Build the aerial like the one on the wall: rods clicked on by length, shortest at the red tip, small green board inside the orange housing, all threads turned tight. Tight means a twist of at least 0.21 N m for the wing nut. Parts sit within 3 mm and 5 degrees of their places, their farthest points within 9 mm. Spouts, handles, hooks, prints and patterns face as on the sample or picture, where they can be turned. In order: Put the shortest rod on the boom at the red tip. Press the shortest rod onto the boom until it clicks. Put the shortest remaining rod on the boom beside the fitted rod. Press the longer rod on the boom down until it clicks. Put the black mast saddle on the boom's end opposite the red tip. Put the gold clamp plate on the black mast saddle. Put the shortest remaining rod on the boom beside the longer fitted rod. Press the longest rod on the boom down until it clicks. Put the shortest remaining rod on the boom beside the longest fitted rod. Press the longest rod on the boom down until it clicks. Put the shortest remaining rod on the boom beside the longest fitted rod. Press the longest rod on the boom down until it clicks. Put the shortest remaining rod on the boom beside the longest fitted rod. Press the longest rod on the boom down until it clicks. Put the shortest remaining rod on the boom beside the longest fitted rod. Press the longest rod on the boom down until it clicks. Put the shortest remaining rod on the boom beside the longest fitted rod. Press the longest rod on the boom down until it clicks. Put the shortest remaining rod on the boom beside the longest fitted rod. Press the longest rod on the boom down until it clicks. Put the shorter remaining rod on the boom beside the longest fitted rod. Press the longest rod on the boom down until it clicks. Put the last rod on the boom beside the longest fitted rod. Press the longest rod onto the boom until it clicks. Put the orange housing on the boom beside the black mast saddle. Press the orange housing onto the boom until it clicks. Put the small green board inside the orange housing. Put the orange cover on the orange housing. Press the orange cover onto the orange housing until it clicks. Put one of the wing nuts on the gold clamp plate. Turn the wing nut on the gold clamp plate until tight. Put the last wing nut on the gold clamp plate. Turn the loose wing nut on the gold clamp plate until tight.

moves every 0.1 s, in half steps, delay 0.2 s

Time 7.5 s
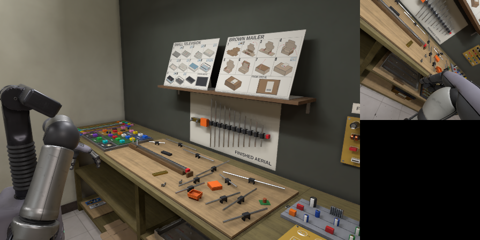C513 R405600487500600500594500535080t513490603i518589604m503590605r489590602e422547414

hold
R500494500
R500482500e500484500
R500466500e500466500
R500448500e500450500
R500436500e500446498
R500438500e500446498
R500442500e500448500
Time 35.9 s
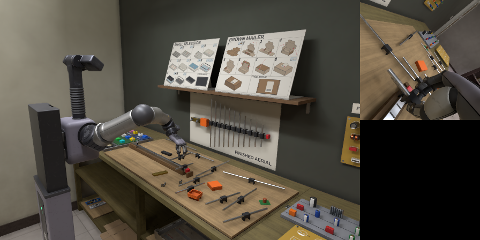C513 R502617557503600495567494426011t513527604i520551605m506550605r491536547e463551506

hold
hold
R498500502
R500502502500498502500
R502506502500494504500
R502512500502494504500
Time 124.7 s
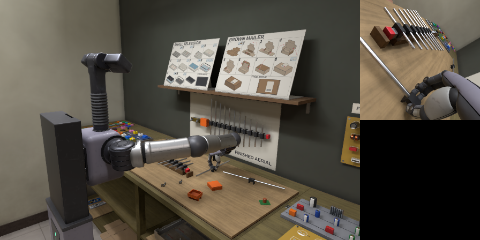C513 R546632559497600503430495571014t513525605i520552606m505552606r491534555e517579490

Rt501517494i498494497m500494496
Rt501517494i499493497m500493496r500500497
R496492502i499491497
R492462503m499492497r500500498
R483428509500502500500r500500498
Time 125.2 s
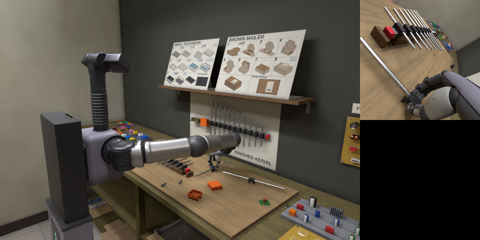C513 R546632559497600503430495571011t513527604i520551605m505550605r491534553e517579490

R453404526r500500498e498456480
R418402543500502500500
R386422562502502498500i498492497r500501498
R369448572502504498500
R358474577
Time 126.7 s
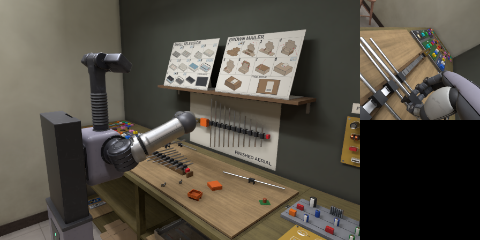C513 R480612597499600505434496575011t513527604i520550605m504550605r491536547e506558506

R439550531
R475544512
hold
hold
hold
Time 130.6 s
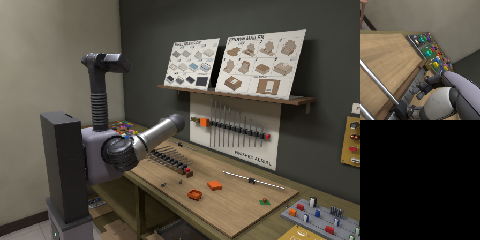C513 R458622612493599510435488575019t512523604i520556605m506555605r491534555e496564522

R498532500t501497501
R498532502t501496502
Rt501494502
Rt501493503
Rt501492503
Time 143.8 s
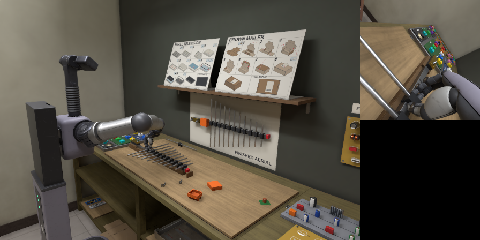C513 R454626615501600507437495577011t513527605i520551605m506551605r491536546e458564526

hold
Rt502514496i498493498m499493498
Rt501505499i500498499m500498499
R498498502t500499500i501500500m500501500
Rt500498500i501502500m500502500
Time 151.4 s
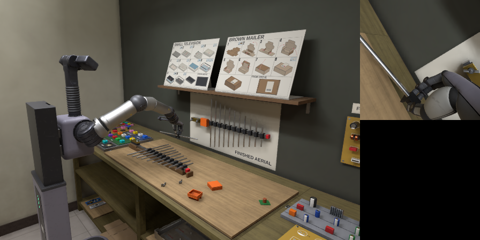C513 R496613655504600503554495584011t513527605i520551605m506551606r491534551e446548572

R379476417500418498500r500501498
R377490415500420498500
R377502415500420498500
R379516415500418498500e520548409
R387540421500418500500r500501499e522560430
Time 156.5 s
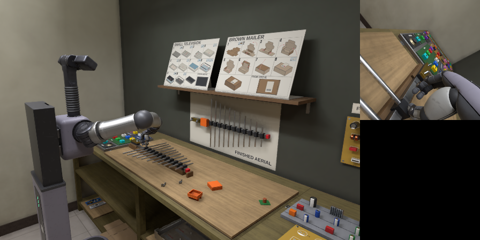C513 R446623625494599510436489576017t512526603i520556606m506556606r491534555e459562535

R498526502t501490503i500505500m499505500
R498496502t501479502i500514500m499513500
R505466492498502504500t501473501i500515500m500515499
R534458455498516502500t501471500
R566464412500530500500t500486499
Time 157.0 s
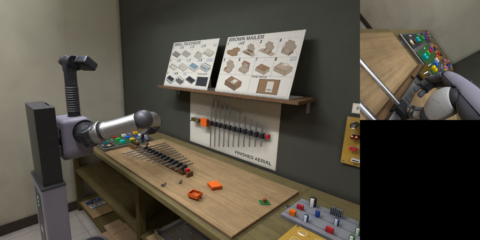C513 R446622626494599509436489576032t513520604i520565606m505564606r491534555e459562535

R585484379498542498500t500502500
R592494370498544498500t499508500e462546366
R594498370496546498500t500508500e455560373
R596500370496546500500e450574385
R596500370494546499500t500502500
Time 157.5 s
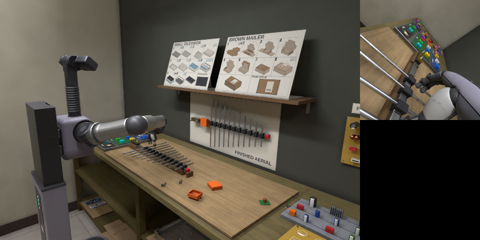C513 R462617605496599509456490589055t513504604i520571606m506572605r491534555e454564515

R596500370494546499500
R596500370494546499500
R598500370494546499500
R598500368492546499500
R598498368492546499500
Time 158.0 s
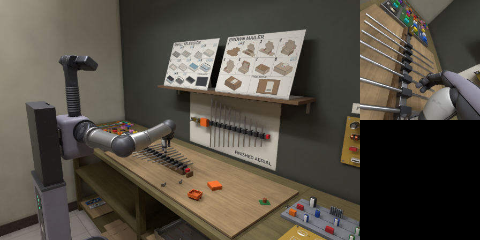C513 R482617577499600508489492599052t513507604i520571606m506572605r491534555e444581495

R598498368492546499500
R598498368494546499500
R600498369494546499500
R600498369494546499500
R598504370494546501500
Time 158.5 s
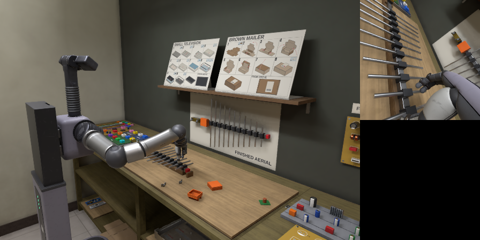C513 R504618548500600504522496597052t513507604i520572606m506572605r491534555e438591490

R593512378494544501500
R573530404496536500500
R548544436496528500500
R523536468
hold
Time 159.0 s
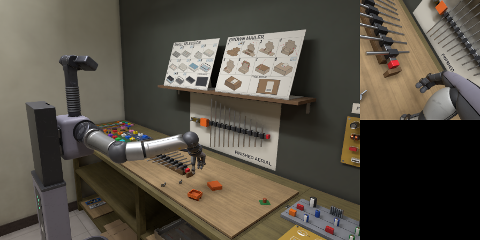C513 R523621523500600501551499586052t513507604i520572606m506572605r491534555e440586491

R502502498
hold
hold
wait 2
B497497500
B487490500
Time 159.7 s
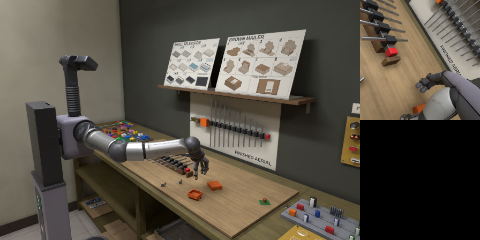C513 R525625520500600500555500583052t513507604i520572606m506572605r491534555e441586492

B474481500
B463474500
B457469500
B457469500
B464473500
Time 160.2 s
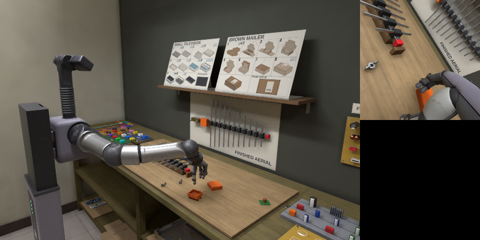C513 R521625506500600500555500583052t513507604i520572606m506572605r491534555e438586481

R499500506498500500500 B475482500
B488492500
hold
R499498508
hold
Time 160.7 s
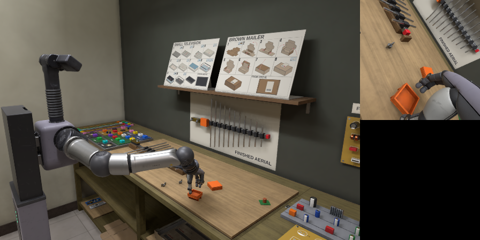C513 R517625489500600500555500583052t513507604i520572606m506572605r491534555e433586461

hold
hold
hold
hold
R499514506500502500500
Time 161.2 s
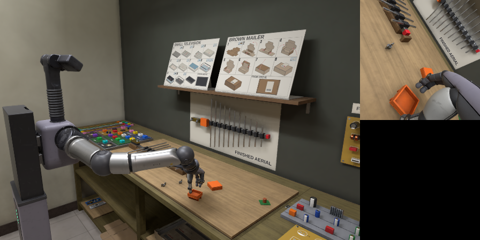C513 R517625490500600500555500583052t513507604i520572606m506572605r491534555e433586462

R501530508
R501538508
R502532504
R500520502
hold
hold
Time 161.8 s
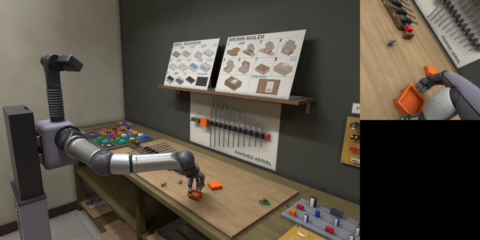C513 R518631491500600500556500583052t513507604i520572606m506572605r491534555e433586462

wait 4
R498496504
hold
hold
hold
Rt500505500i500496500m500496500
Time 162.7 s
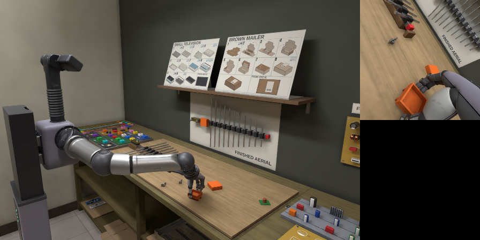C513 R518632491500600500556500583052t513507604i520572606m506572605r491534555e433586462

Rt500506500m500495500
Ri500495500
Rt500505500i500495500m500495500
Rt500504500i500495500m500495500
Rt500499500i500499500m500501500
Rt500506500i499498500m500499500
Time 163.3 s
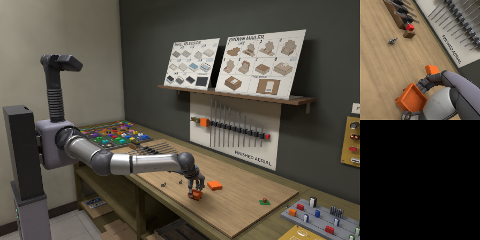C513 R518632492500600500556500583042t513512604i520567606m506567605r491534555e433586462

Rt501513498i499495499m500496499r500500497
R498494502t501517497i499493498m499493498
R495464508500502498500i499492498
R488430521t501516497i499490498m500491498r500500498
R469412553500504500500i500490499r500500498
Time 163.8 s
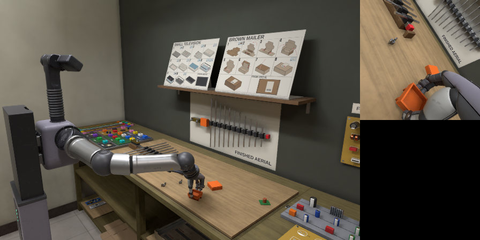C513 R518632491500600500556500583039t513514604i520566605m505566605r491534553e433586462

R448416590500506500500r500500498
R431440618500508500500r500500498
R423466636500508500500
R419486641500508500500i499491499m499492499r500501498
R418496645500508500500
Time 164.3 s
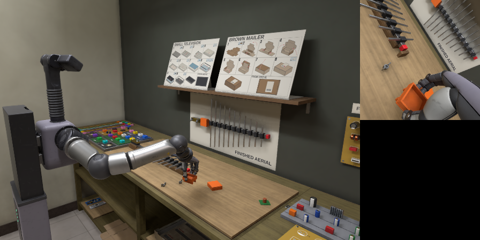C513 R511617504501600500559500581039t513514604i520565605m506565605r491534550e431589460

R418498645502508500500
R418498645502508502500m500492498r500501499
R418498645502506502500
R416500645502506502500
R416500645502508500500
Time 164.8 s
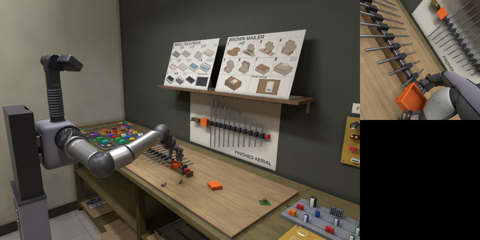C513 R494615535501600499564500577039t513514604i520565605m505565605r491535548e432586461

R419500643502508500500
R419498643502508500500
R419500643502508500500
R416500645502508500500
R416498645502508500500e525430647
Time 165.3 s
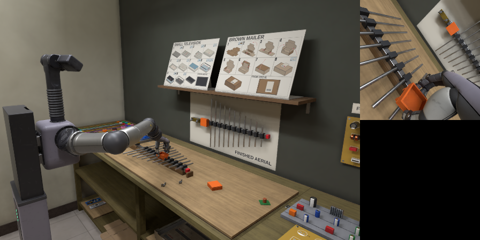C513 R476615566500600499568500574039t513514604i520565605m506565605r491536548e443568476

R418498645500508500500e514444654
R416498645e502456659
R416498645502506500500e489466660
R417498643502508500500e476478656
R419500641502508500500e464490653
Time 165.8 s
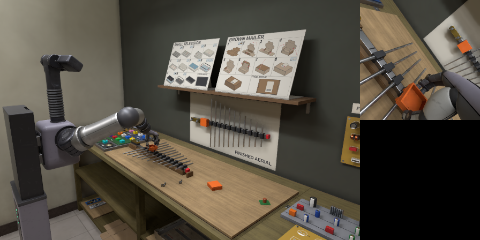C513 R459615597500600499572500569039t513514604i520565605m506565605r491536548e448552508

R421502635500508500500e457502645
R436516609
R453528576502504500500
R474526538
R489514515
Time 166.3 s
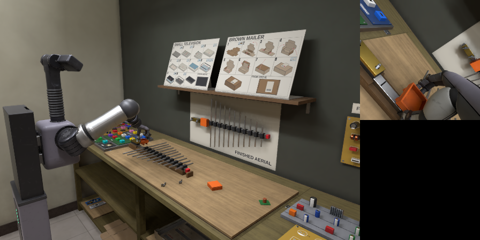C513 R443616627500600499576501565039t513514604i520565605m506565605r491536548e441550540

hold
hold
hold
hold
hold
R500498498
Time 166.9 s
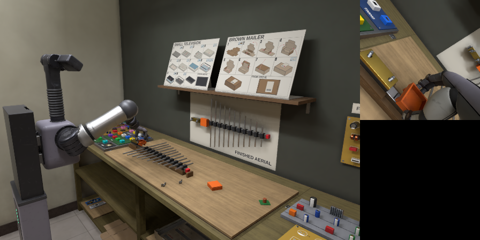C513 R440619632500600500576500565039t513514604i520565605m506565605r491536548e439552546

hold
R500498498
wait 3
R498504498496500500500
R498510498
R498520498496500500500
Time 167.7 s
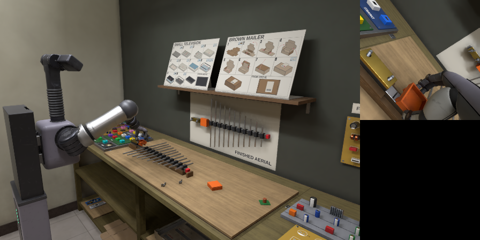C513 R440619632500600500576500565039t513514604i520565605m506565605r491536548e439552546

R498524500
R498526500498500500500
R498522500
R498516500
hold
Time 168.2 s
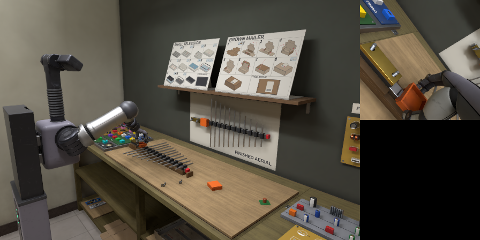C513 R440624631500600498576501565039t513514604i520565605m506565605r491536548e439553547

hold
Rt500512498i499493499m500494498r500500499
R498500500t500504500i500498500m500498500r500500499
R498498500t500499500i500501500m500501500r500500501
R498496500t500498500i500502500m500502500r500500501
R498484500502500498500t500497500i500503500m500503500
R498474500t500496500i500504500m500504500
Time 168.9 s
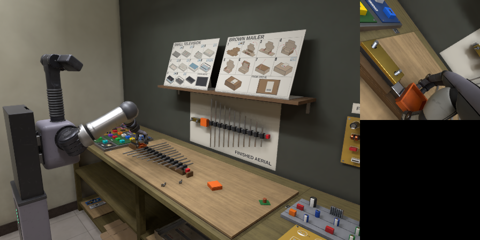C513 R440625632500600498576502565042t513512604i520566605m506566605r491536547e438554548

R502470500506500497500e503492488
R506476503506500497500t500498500r500499504
R515486509506500497500
R523492516504500496500r500499505
R528498521r500499504
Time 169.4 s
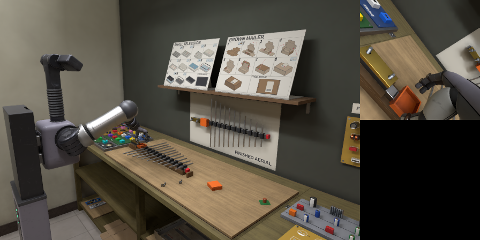C513 R441621632502600501576498565050t513508604i520571605m506571605r491535550e439552546

R528502521r500499503
R521510514
R513518509r500500501
R506524505
R500524502
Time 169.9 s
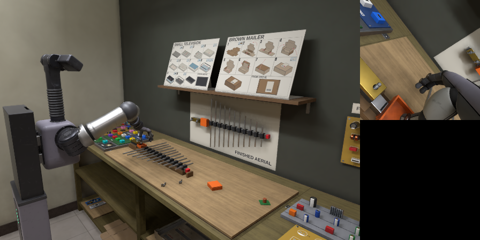C513 R446621636503600502576496565050t513508604i520571605m506571605r492534555e439554548

R498522500
R496522498
R496526498
R496534498e506520505
hold
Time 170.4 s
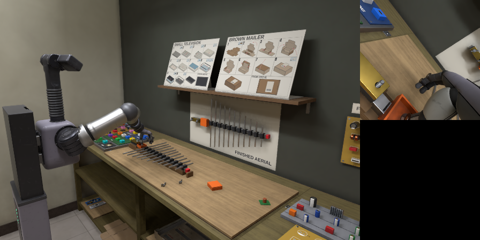C513 R447625636503600503576496565049t513508604i520571605m506571605r491534555e439556549

R498532498
hold
R500532500t500497501
Rt500496501
R500526500t500503501i500496500m499496500
R500496500t500510501i500488500m499488500
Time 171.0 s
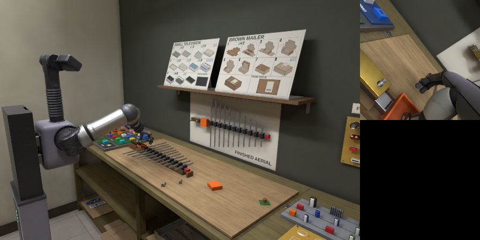C513 R446625636502600502576497565047t512510604i520571605m506571605r491534555e439557549

R505462494500502496500t500510501i500488500m500488500
R532446463500512496500t500504500i499499500m500499500
R555442423502522498500t501509498i499497499m500497499r500500498e523462426
R577464384500530500500t501514496i499494498m500494498e533472403
R586484371500532500500t500499500i500499500m500499500r500500501e536484395
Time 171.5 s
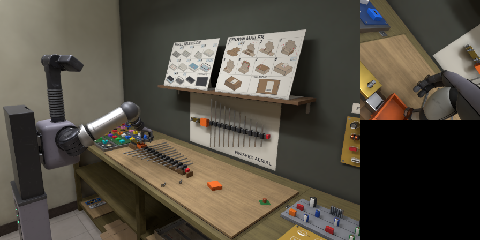C513 R449620633503600502578497562031t512518604i520562606m505562605r491534555e439554547

R590496370500534500500t500502500i500497500m500498500r500500501e530492392
R590498370498534500500t500494502i501500501m500501501r500500502e526500394
R590498368498534500500t500502500i500499500m500498500r501500500
R590498368498534500500t500497501i500501500m500501500r500500501
R590498368500534500500m500500501
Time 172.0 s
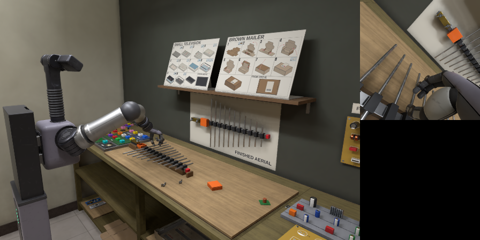C513 R468617605503600501591497541022t513523604i520557605m505558605r492534555e446551524

R590500370500534502500e505522404
R590500370498534502500e501528406
R590500370498534502500e498532413
R590498370498534500500e493530419
R590498370500534500500e491530427
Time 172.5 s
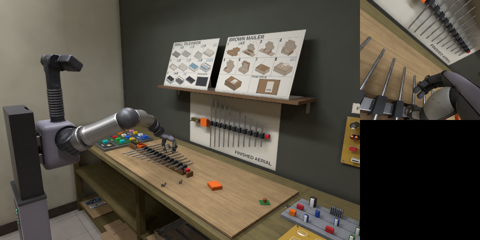C513 R488617576502600501599498517024t513521604i520558605m505558606r492534556e448554502

R592500370500534500500e490532435
R592500368500536500500e489532445
R592500368498536500500e490530455
R590498370498534500500
R590498370498534500500
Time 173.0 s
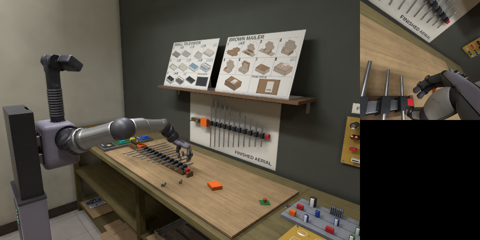C513 R509617548501600500600499491024t513521604i520558605m505558606r492534556e446560486

R590498370500534500500
R590498370500534500500
R590500370500534500500
R590506372498534500500
R583518379498532500500
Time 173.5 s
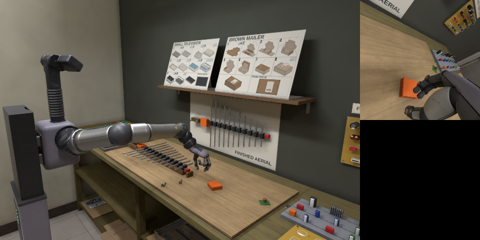C513 R529617519500600500594500466024t513521604i520558605m505558606r492534556e445565482

R562536409498526500500
R539548443500518498500
R518540476500510498500
hold
hold
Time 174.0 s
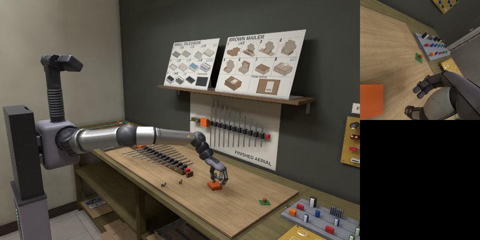C513 R543624498499600500585500448024t513521604i520558605m505558606r492534556e450568490

hold
hold
hold
R498498502
R496498504
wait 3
